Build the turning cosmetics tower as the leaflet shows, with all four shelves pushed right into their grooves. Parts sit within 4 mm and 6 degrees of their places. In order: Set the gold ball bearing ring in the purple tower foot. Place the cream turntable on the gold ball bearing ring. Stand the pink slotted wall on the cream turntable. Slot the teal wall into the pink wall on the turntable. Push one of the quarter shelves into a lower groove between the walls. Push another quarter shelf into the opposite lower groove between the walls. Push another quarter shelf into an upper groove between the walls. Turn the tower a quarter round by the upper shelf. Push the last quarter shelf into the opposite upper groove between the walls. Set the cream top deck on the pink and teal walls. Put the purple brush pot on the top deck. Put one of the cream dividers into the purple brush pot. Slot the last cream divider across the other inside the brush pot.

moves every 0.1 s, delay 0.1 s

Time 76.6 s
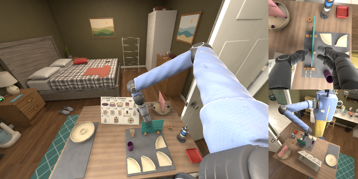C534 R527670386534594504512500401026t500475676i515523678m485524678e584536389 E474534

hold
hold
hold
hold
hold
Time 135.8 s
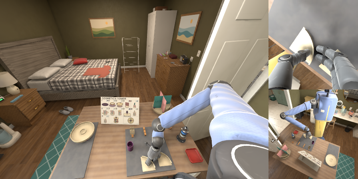C534 R529720326493599492573511568015t500480676i515518678m485518678e621584370 E474534

hold
hold
Rt500505500i500496500m500496500
hold
Rt500505500i500495500
Rt500505500i500495500m500496500
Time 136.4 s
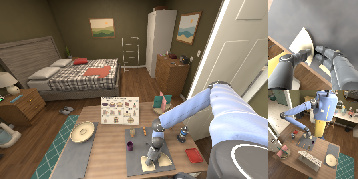C534 R529720326493599492573511568009t500484677i515516678m485516678e621585370 E474534

Rt500505500i500495500
Rt500505500i500495500m500496500
Rt500500499i500499500m500496501
Rt500499500m500496501
Rt500504498i500496498m500499499
Rt500512496i500491497m500495497
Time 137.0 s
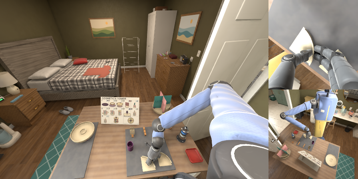C534 R530720326492599492573511568001t500487677i515511678m485510679e622585370 E474534

Rt500519491i500487494m500489494
Rt500519491i500485494m500486494
Rm500486493
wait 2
R498490500
R498479503499502500500
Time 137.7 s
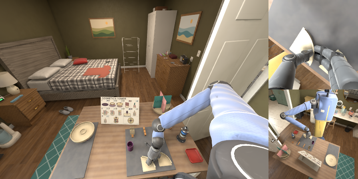C534 R530720326493599492573511568000t500491676i515510678m485510678e622584370 E474534

R499475515499511499500
R500477528499520498500
R501481540499529496500e526478484
R502485548499535496500e522477485
R502487551499537496500e522482484
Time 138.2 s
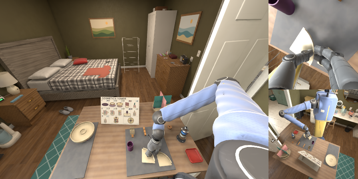C534 R530708339493600494591509540000t500491676i515510678m485510677e627574369 E474534

R502488551499537496500e522487484
R503488552500537496500e520487486
R502487552500537496500
R502487551500537497500
R502487551501538497500
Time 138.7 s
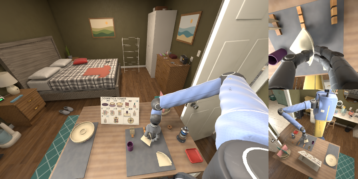C534 R532702363496600496598504480000t500491676i515510678m485510677e628569367 E474534

R502488550501537497500
R502487550502537497500e510492493
R502487551502537497500e508491495
R502487551501538497500e505492497
R502488551501538498500e504496497
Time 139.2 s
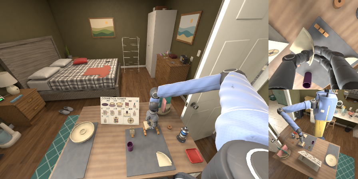C534 R534694389498600500564501423000t500491676i515510678m485510677e626565368 E474534

R502488551502537498500e503496498
R502488551502537498500
R502487551502537498500
R503487551503537498500
R502488550503537499500
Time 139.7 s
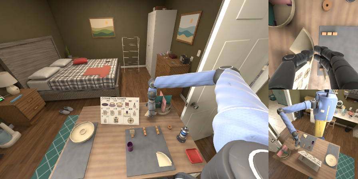C534 R536687415502600501500501400000t500491676i515510678m485510677e620563372 E474534

R502488549504536499500e496499503
R503490546503533498500e493497504
R506497539503527498500
R510506531502519499500
R512514520502510499500
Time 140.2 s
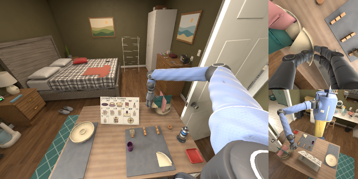C535 R539682439505600503442505418000t500491676i515510678m485510677e612561377 E474534

R511513512502504500500
R506509505
hold
hold
hold
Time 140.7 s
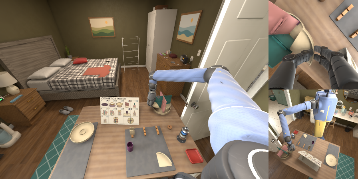C535 R543686445505600504435507424000t500491676i515510678m485510677e612563376 E474534

hold
hold
R499502500
hold
hold
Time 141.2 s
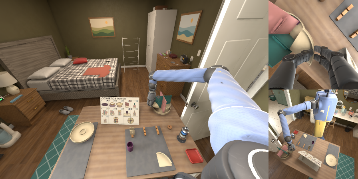C535 R543686445505600505435507424000t500491676i515510678m485510677e612564377 E474534

hold
hold
hold
R497501502500500499500
R496502504
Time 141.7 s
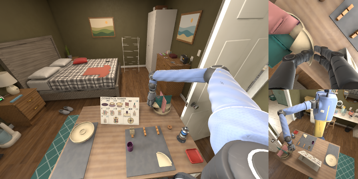C535 R543686445505600505435507424000t500491676i515510678m485510677e612564376 E474534

R495503506499500499500
R496503506
R497502506500500499500
R498502505
R500503503500500499500
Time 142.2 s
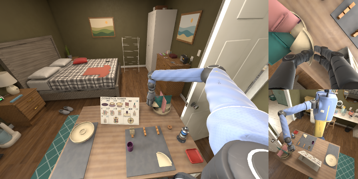C535 R542687448507600504435508424000t500491676i515510678m485510677e609564378 E474534

R502503502499500500500t500517492i500485493m500485493
R503503501
R504502501
R504502500
R504501501
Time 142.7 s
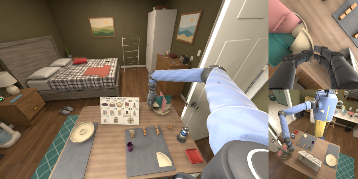C535 R544687449507600504435507424000t500491676i515510678m485510677e609564378 E474534

R504501501
R505501501499501500500
R505502501
R504502501
R504501500
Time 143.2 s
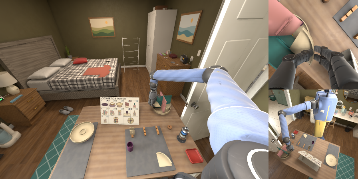C535 R548687449507600503435507425000t500491676i515510678m485510677e611564377 E474534

R504501500
R504501501
R504501501
R504501501
R504501500e510499494
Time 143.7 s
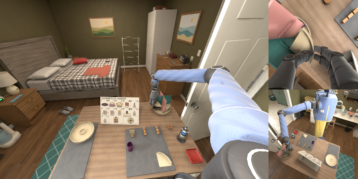C535 R551687450507600503435507425000t500491676i515510678m485510677e613564376 E474534

R504501500
R504501501
R504502501
R504502501
R504501500
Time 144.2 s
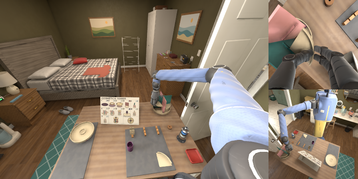C535 R554687450507600503435507425000t500491676i515510678m485510677e615563375 E474534

R504501500
R504501501
R504501501
R504501501
R504501500
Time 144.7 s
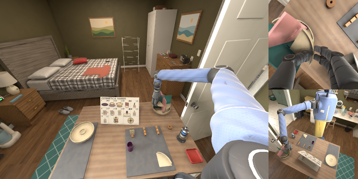C535 R557687450507600503435507425000t500491676i515510678m485510677e616563374 E474534

R503502500501500499500
R502503500502500499500
R501504500502501498500
R500504501502503498500
R500503503502505499500
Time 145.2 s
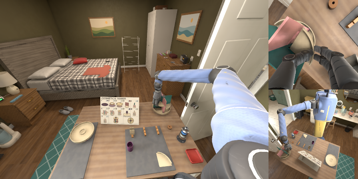C535 R559688450509599506433510426000t500491676i515510678m485510677e617563373 E474534

R501501504501506500500
R502501505500507500500
R501501506499507500500
R500501506499506500500
R500501505499506500500
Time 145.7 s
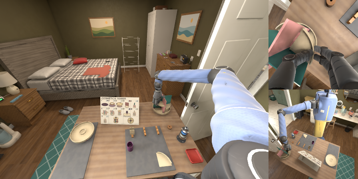C535 R561688453509599505425510434000t500491676i515510678m485510677e616564374 E474534

R499501503500504500500
hold
hold
hold
Rt500508497i500492497m500492497
Rt500501500i500499500m500499500
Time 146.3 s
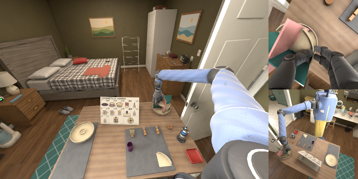C535 R561688453509599505423510437000t500490676i515510678m485510677e616564374 E474534

Rt500499500i500502500m500502500
Rt500498500i500503500m500503500
Rt500497499i500503499m500504499
Rt500493500i500505500m500506500
Rt500494500m500504500
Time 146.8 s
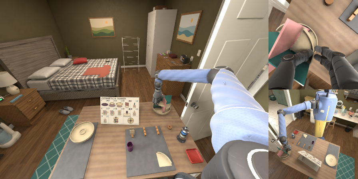C535 R561688453509599505423510437007t500485676i515514678m485515677e616564374 E474534

hold
hold
Rt500499500
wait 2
Rt500505500i500494499m500496500
hold
Rt500505500i500495500m500496500
Rt500505500i500496500m500496500
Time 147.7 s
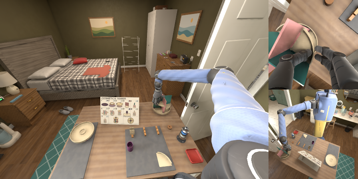C535 R561688453509599505423510437006t500485677i515513678m485515678e616564374 E474534

Rt500505500i500496500m500496500
Rt500505500i500499500m500496500
Rt500499500m500499500
Rt500503498i500497498m500498499
Rt500506497i500494498m500496498
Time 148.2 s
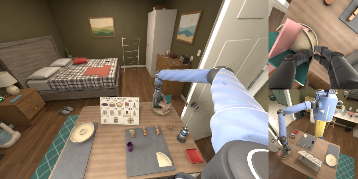C535 R561688454509599505423510437001t500488677i515511678m485511678e616564374 E474534

Rt500509496i500493497m500495497
Ri500494498m500495498
R497501502500502500500
R495501504500506500500
R493501507500509499500
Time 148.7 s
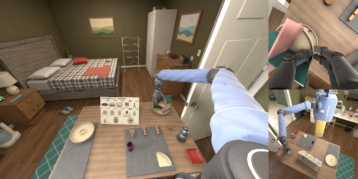C535 R561688454509599505422510438000t500489676i515510678m485511678e616564374 E474534

R492501509500512499500
R492501510500513500500
R493501511500513500500
R494502511500513500500
R494502510500513500500e492504505
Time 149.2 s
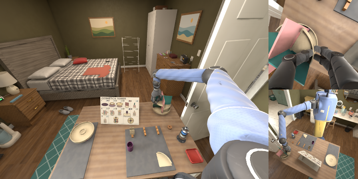C535 R558688458510599503411510455000t500489676i515510678m485511678e610566378 E474534

R495501510500513500500
R495501511500513499500
R496501511500513499500e490505505
R495502511500513500500e489500506
R496502511500513500500e489496505
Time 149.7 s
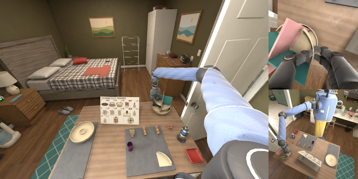C535 R556687464511599500403510479000t500490676i515510678m485511678e601565382 E474534

R497501511500513500500e488495506
R498501512500513500500e488497505
R498501512500513500500
R499502512500513499500
R500502511500513499500e488503504
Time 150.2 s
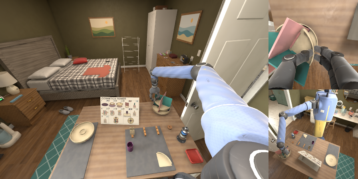C535 R555688470510599497401510503000t500490676i515510678m485511678e593563385 E474534

R500502511501513500500e490500505
R500502511501513500500
R502502510500513500500
R502502510500512499500
R502502510500513499500
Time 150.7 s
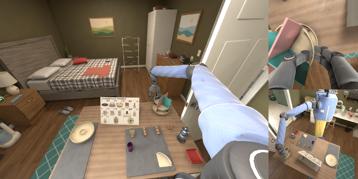C535 R556688475509599495404510524000t500490676i515510678m485511678e588563387 E474534

R502502510500513500500
R503502510500513500500
R504502509500513500500
R504502509500513500500
R505502508500513499500e484511504
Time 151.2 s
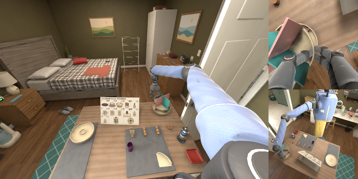C535 R559688481507599493413510549000t500490676i515510678m485511678e581567389 E474534

R505502508500513499500e481508505
R505502508500513499500t500506498i500493497m500494498e480510504
R506502508500513500500e481514503
R506502506500512500500
R507503505500513500500
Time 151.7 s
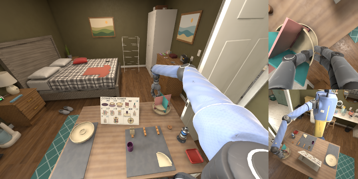C535 R562688485506599491427510568000t500490676i515510678m485511678e575567391 E474534

R507503504499513500500
R507503503499513499500e473517503
R507503502500513499500e476516504
R508503501500512499500e477519502
R506503499500509500500e478522502
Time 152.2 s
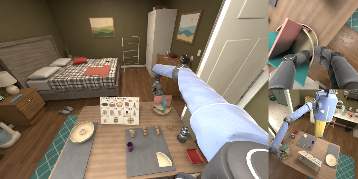C535 R566687488504599490443511582000t500490676i515510678m485511678e569569392 E474534

R503503497500506500500e481520501
Re486517501
Rt500503499i500496499m500497499e488516501
Rt500499500i500499500m500500501e490516501
Rt500498500i500501500m500502500e489516501
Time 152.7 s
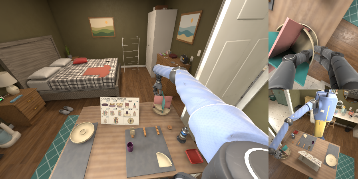C535 R568688490503599489451511587000t500490676i515510678m485511678e565572392 E474534

Rt500497500i500503500m500503500e489516501
Rt500496500i500504500m500504500e489515501
Rt500493500i500506500m500506500e489515501
Rt500492501m500504500e489515501
Rt500493501e489516501
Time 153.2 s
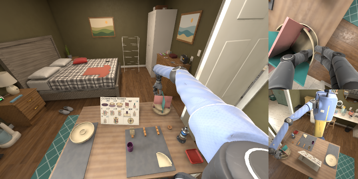C535 R568688490503599490451511587007t500485676i515515678m485515678e566572392 E474534

Rt500494501i500501500e488516501
Re488516501
Re487516501
Rt500501500e487517501
Re487517501
Rt500502500e487517501
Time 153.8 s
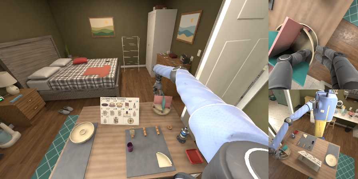C535 R568688489503599490451511587016t500479677i515518678m485518678e566571391 E474534

Rt500502500e487516501
Re487517501
Re487517501
Rt500501500e487517501
R498495494e491507501
R497485495e492500502
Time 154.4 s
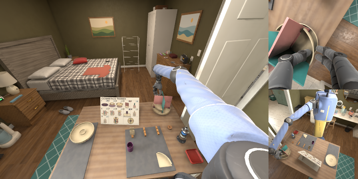C535 R568688489503599490451511587014t500481677i515518678m485518678e566571391 E474534

R493476500e481498503
R487474505e461503506
R482475506500499500500t500499500i500501500m500501500e467499505
R479481501503497500500e501493500
R482488495506495500500e532496495
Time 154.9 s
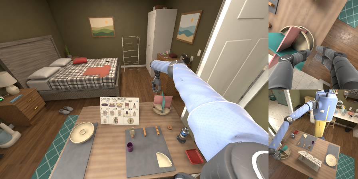C535 R562675493503600490450510586015t500481677i515518678m485518678e561561392 E474534

R485488494507495500500e536498493
R484489495507494501500e532497493
R481490494506494501500e529498493
R482492486507492500500e542501487
R485497475507490499500e556508482
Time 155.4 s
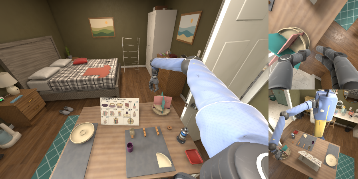C535 R554670492503600503441499581016t500480677i515519678m485518678e579553389 E474534

R488493470508489500500
R489495465508488499500e557518476
R491497456508486498500e560520471
R495500448508484497500
R496502440508482496500
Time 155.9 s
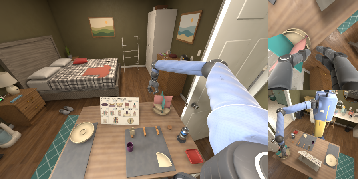C535 R549666470504598522422490561016t500480677i515519678m485518678e613556375 E474534

R496502435508481496500
R496505432507480496500
R498507432506480496500
R499510433504480497500
R500514434503479497500
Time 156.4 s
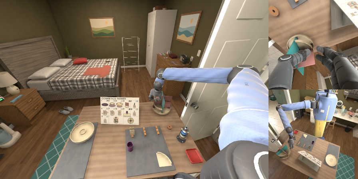C534 R549667440501593536406489532016t500480677i515519678m485518678e633558363 E474534

R501518435500479497500
R502521436498479497500
R503524437496478497500e538503455
R504526439494479497500
R504529440492479497500
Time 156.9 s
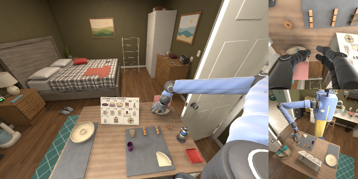C534 R551678403492594534401495491016t500480677i515519678m485518678e651562345 E474534

R505532440491479497500
R506532441490479497500
R506532441489479497500
R505531442489479497500
R505532441490479497500
